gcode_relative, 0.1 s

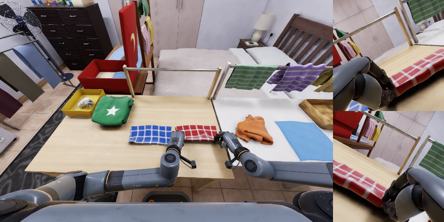R 411 -283 808, 40 22 -89, 91 -2 40, 0, tips 16 44 121, 24 55 124, 6 55 124, -13 46 119. L 416 -86 809, 38 -26 -89, -91 7 -41, 0, tips 17 -45 121, 24 -57 125, 6 -55 124, -13 -51 119. Base. Head 0 50. Camera 127 0 1401, 64 0 -77, 0 -100 0

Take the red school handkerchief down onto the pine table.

T1 G91 G1 X-3.5 Y0.1 Z-2.3
T2 G91 G1 X-3.0 Y-0.1 Z-1.6
